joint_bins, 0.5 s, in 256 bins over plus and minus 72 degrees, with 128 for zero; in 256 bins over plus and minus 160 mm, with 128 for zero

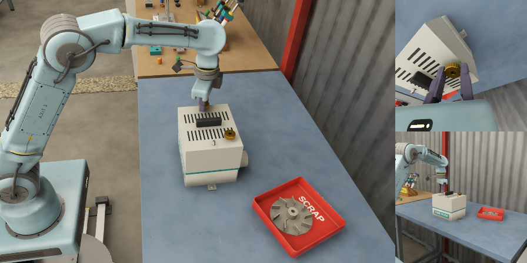R joints -12 27 3 77 -28 90 12, 585 129 167, 0 0 -100, 41 91 0, 28. Torso joints 394. Base. Camera 437 -581 715, 13 72 -68, 99 -15 3

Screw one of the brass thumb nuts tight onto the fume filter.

118 130 109 126 136 130 222 5 128 128 128 128
